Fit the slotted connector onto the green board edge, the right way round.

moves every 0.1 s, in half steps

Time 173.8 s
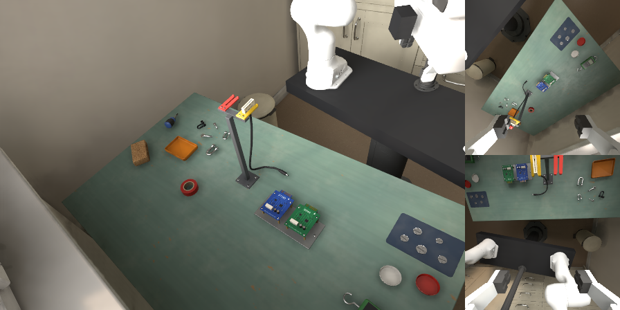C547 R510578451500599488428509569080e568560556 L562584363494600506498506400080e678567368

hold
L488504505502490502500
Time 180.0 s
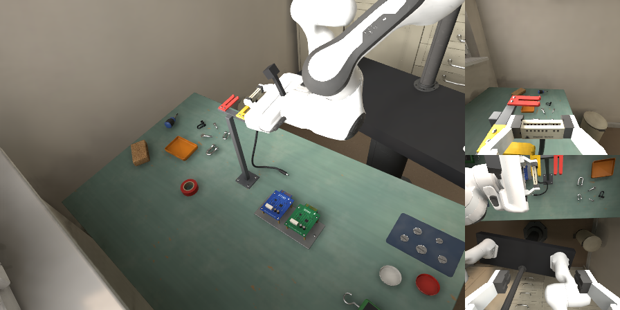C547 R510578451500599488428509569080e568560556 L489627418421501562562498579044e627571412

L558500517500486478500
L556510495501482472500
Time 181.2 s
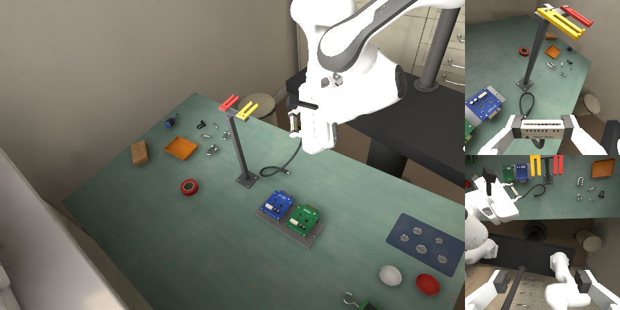C547 R510578451500599488428509569080e568560556 L511651402421556524507468595044e641564408

L518552472501480470500
L518550472501480470500
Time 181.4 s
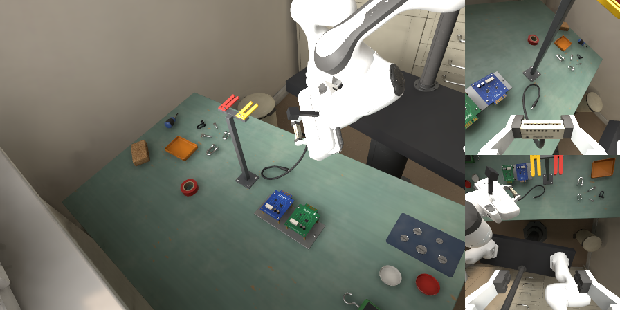C547 R510578451500599488428509569080e568560556 L513657399426565519495467594044e639565410

L519550470501478470500
L520550472499478472500e484510520
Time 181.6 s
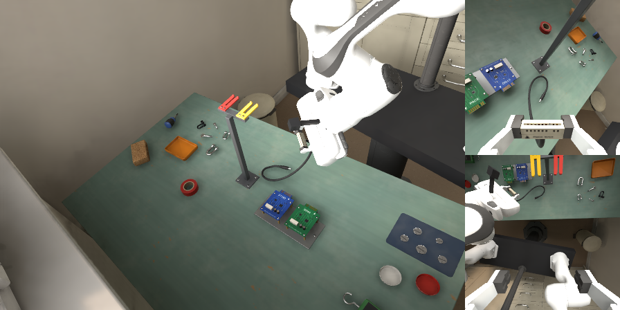C547 R510578451500599488428509569080e568560556 L515662396433573514483467593044e637566411

L518550472501480472500e484510522
L518550472501480470500
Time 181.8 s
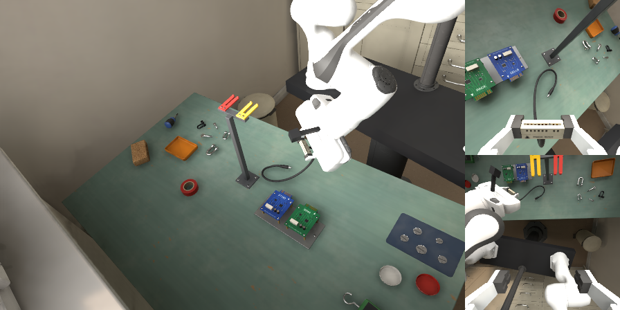C547 R510578451500599488428509569080e568560556 L517668393441580509472469591044e635567414

L519548470501480470500
L520548474501480472500
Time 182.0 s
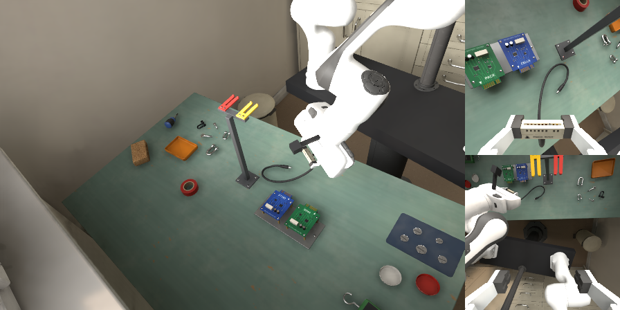C547 R510578451500599488428509569080e568560556 L519673390450587505462473588044e633568416

L518548474501480472500
L516550472501480472500
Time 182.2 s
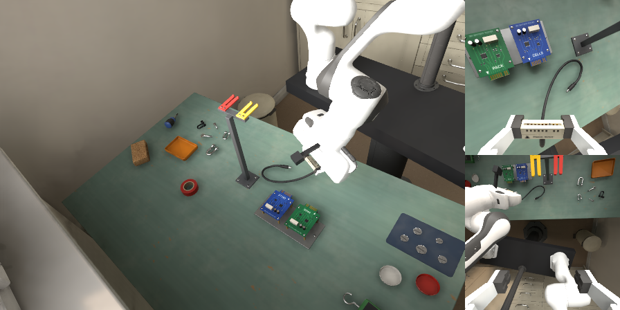C547 R510578451500599488428509569080e568560556 L521679387460592502452477584044e630570419

L514548473503480472500
L514550473503480470500e463534535
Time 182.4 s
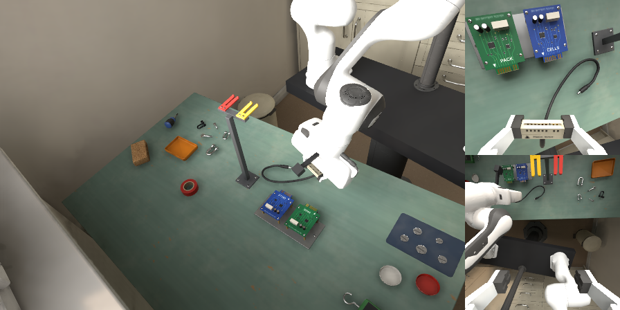C547 R510578451500599488428509569080e568560556 L523685384471596501442482580044e627573422

L513550471501480470500
L510548473501480470500
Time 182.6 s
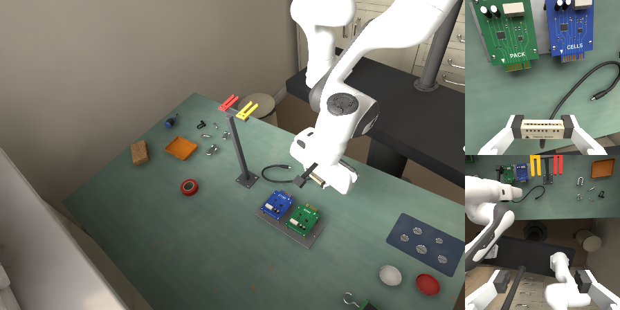C547 R510578451500599488428509569080e568560556 L524690381483598499434489575044e622578426

L507548471501480472500
L504548474502482476500
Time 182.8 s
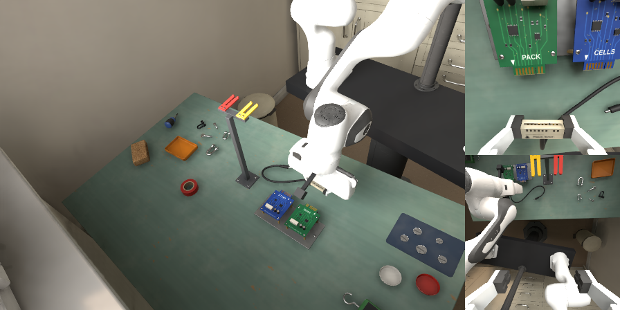C547 R510578451500599488428509569080e568560556 L525696378493600499428496569044e617583428

L498544476502488482500
L494536478503494490500
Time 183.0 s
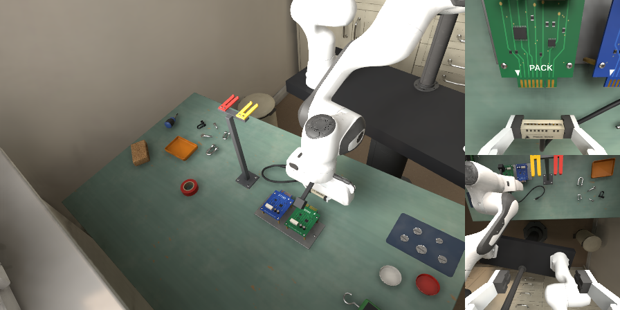C547 R510578451500599488428509569080e568560556 L524701375500600500425500566044e612587428

L495528484
L495514492
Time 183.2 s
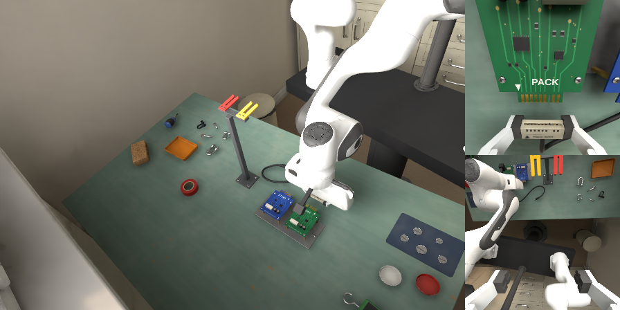C547 R510578451500599488428509569080e568560556 L524703373501600500425500566044e609590427

hold
hold
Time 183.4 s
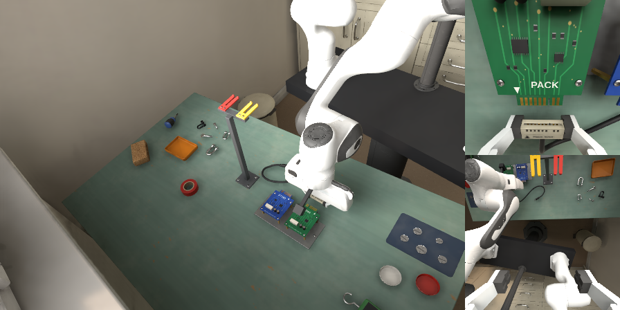C547 R510578451500599488428509569080e568560556 L524704373500600500425500566044e609590426

hold
hold
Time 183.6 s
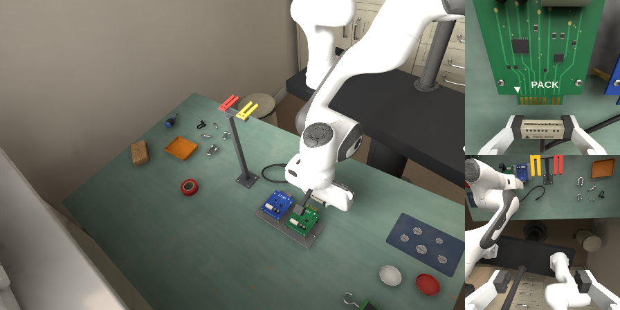C547 R510578451500599488428509569080e568560556 L524703373500600500425500566044e609590426

hold
hold
L498500496
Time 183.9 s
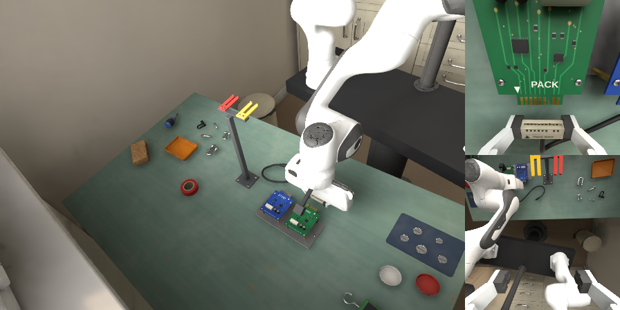C547 R510578451500599488428509569080e568560556 L524703373500600500425500566044e609590426

L495500492
L495500490
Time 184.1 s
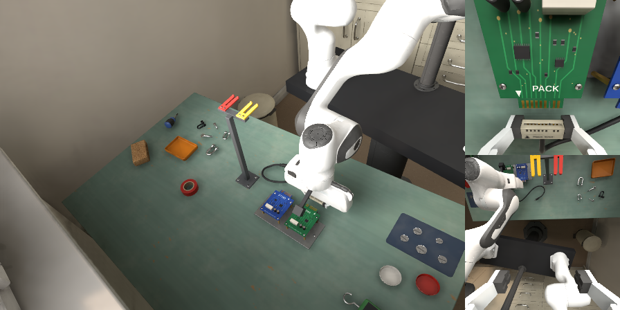C547 R510578451500599488428509569080e568560556 L523703372500600500425500566044e608591426

L495498490498500500500
L493498491
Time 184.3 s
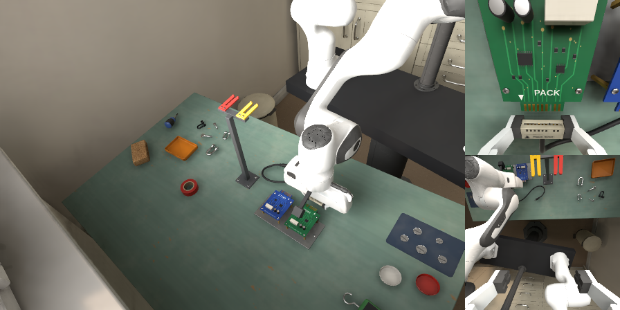C547 R510578451500599488428509569080e568560556 L522703371500600499425500566044e608591426

L493500491
L495502490
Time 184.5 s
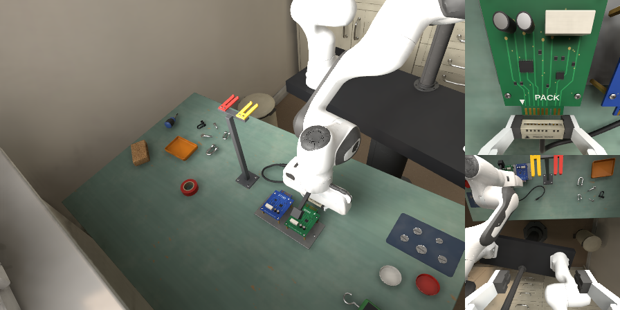C547 R510578451500599488428509569080e568560556 L522703370500600499425501566044e607591425

L493500493e494508503
L493500495
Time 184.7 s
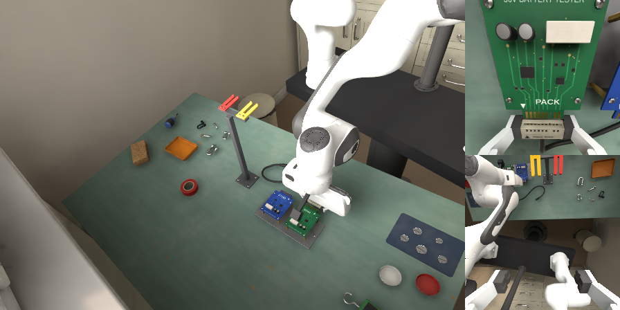C547 R510578451500599488428509569080e568560556 L521703369500600499425500566044e607592425

L493500495
L495500494
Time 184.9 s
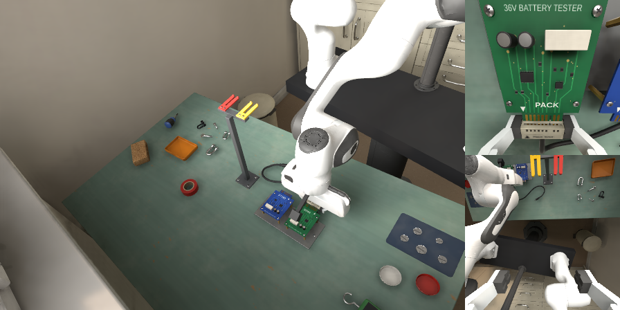C547 R510578451500599488428509569080e568560556 L520703369500600499425500566044e606593425

L498500496
L498500496
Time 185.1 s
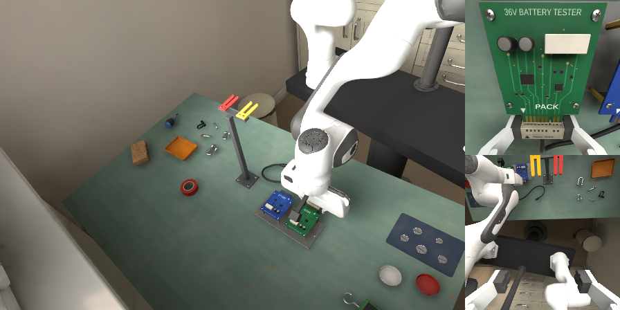C547 R510578451500599488428509569080e568560556 L520703368500600499425500566044e606593425

L495500494
L496500496
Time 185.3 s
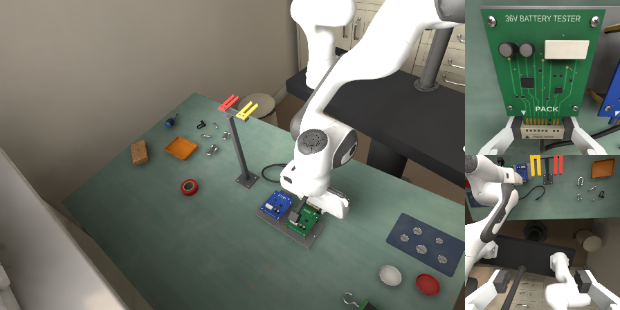C547 R510578451500599488428509569080e568560556 L520703368500600499425501566044e606593425

L498500496
L496500496
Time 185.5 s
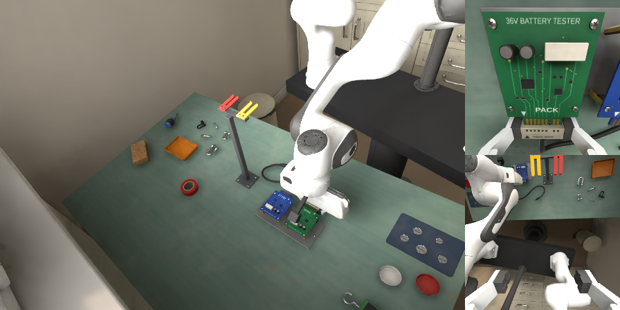C547 R510578451500599488428509569080e568560556 L519703368500600499425500566044e605594425

L495500494
L495500494
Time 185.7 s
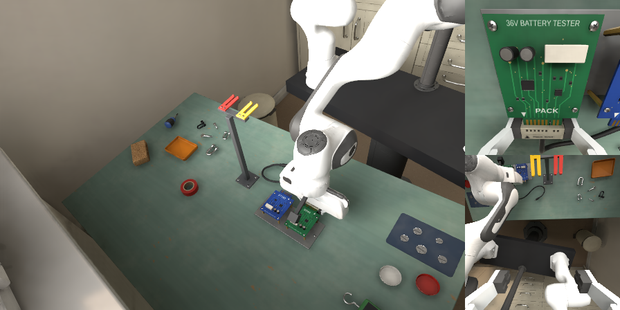C547 R510578451500599488428509569080e568560556 L519703367500600500425500566044e605594424

L495500492
L493500493
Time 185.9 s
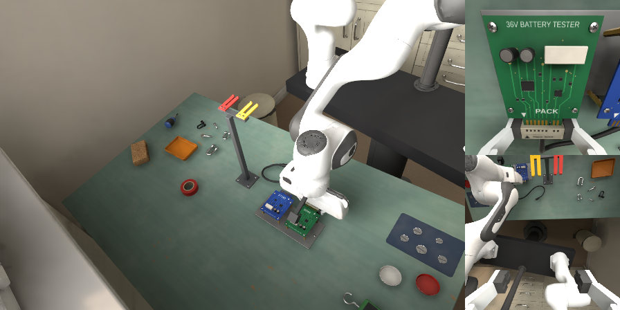C547 R510578451500599488428509569080e568560556 L519703367500600500425500566044e605594424

L493500491
L491500491
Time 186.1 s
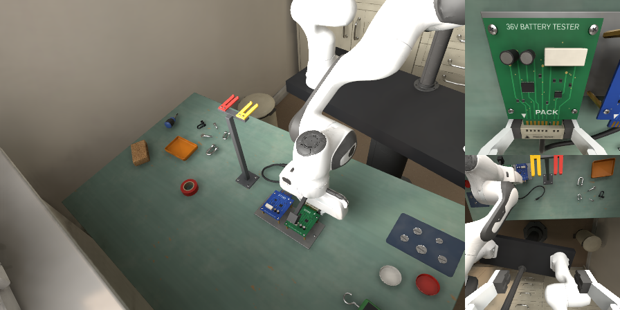C547 R510578451500599488428509569080e568560556 L519703367501600500425501566044e605594424

L491500489
L491500489
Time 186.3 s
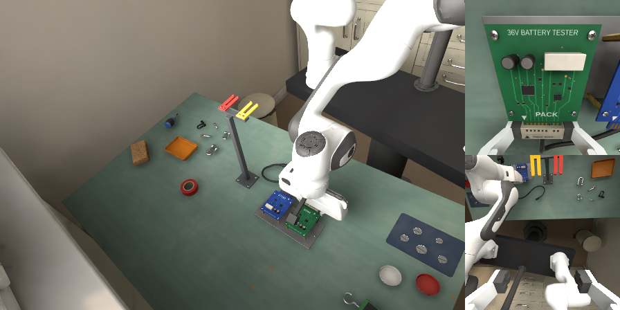C547 R510578451500599488428509569080e568560556 L518703366500600500425501566044e605594424

L493500491
hold
L493500493
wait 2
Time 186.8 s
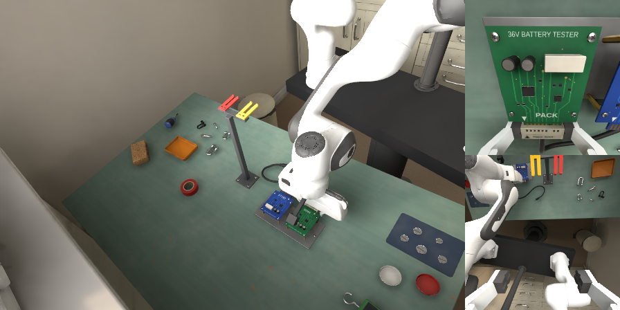C547 R510578451500599488428509569080e568560556 L518703366501600500425501566044e604594424

L498500496
L502500500
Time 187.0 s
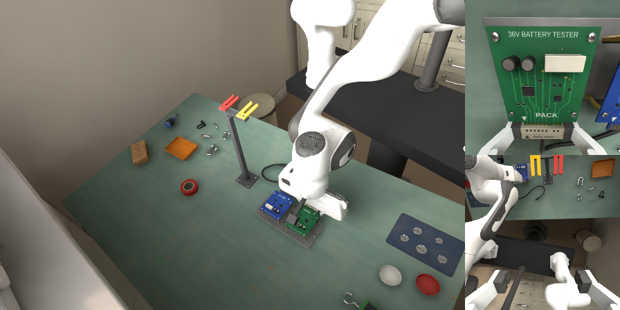C547 R510578451500599488428509569080e568560556 L518703366500600499425501566044e605594424

L502500502
hold
hold
L500500500
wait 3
L500500500500500500518
hold
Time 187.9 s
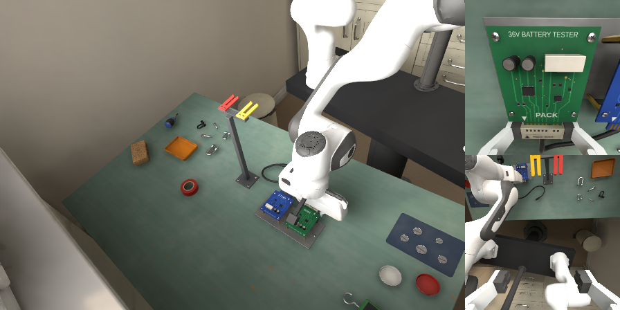C547 R510578451500599488428509569080e568560556 L518703366500600499425500566044e605594424

hold
hold
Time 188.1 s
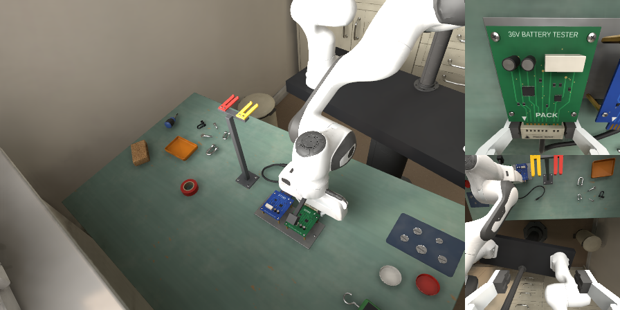C547 R510578451500599488428509569080e568560556 L518703366500600499425500566059e605594424

hold
hold
L500492500
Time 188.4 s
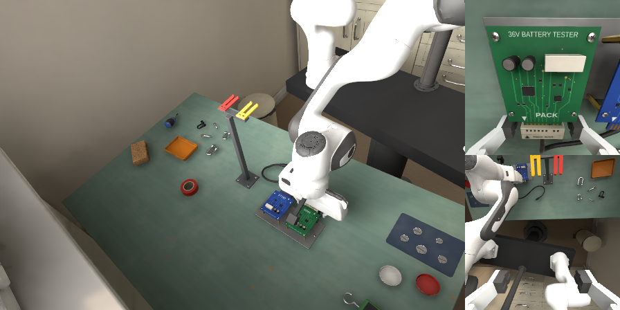C547 R510578451500599488428509569080e568560556 L518703366500600499425500566062e605594424

L502476502
L505458506496500502500
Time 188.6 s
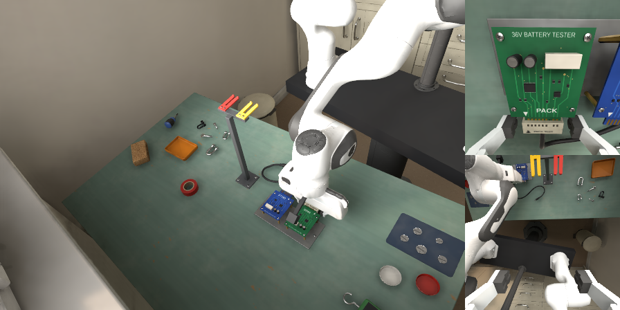C547 R510578451500599488428509569080e568560556 L518701366500600499425500566062e606593424

L505448506487500511500
L505444508480500518500
